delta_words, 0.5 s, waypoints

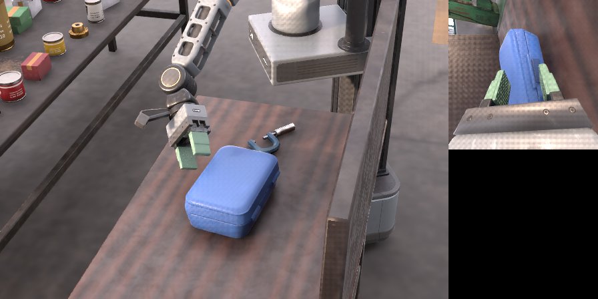R -100 837 1129, 20 45 -87, -51 81 30, 51. Camera 923, -3 59 81, 100 4 0

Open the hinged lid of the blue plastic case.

R right 22 down 4 near 9
